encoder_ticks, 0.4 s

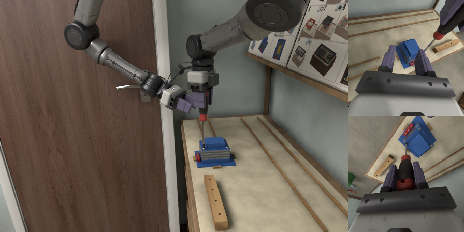R joints 54 0 -114 94 50 -73 -28, 259 94 233, 0 0 -100, 68 73 0, 33. L joints -35 25 -14 97 -43 19 48, 242 215 186, 75 -55 -36, -59 -81 0, 45. Torso joints 692. Base. Camera 70 -701 489, 11 93 -34, 99 -14 -5
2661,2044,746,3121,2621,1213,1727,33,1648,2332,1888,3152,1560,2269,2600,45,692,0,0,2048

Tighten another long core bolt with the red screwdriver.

2758,1987,632,3120,2695,1313,1192,0,1648,2333,1888,3152,1560,2269,2600,45,692,0,0,2048
